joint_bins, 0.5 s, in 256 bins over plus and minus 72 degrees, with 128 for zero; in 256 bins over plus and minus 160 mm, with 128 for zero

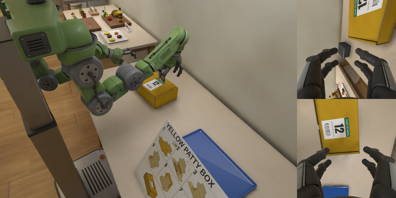R joints -4 9 84 24 76 -151 75, 567 -114 990, 2 20 -98, 100 -5 1, 85, tips 18 -50 147, 18 51 147, -18 50 147, -18 -51 147. L joints -17 -56 59 120 7 -79 38, 470 141 1000, 85 -1 -53, -53 0 -85, 43, tips 19 30 147, 18 -30 147, -18 -30 147, -18 30 147. Torso joints 670. Base. Camera -75 -823 1618, 44 63 -65, 82 -57 0

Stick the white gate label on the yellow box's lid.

136 134 127 122 133 127 123 174 128 128 128 128 128 128 128 128 128 128 128 128 128 128 128 128 128 128 128 88 128 128 128 128 128 128 128 128 128 128 128 128 128 128 128 128
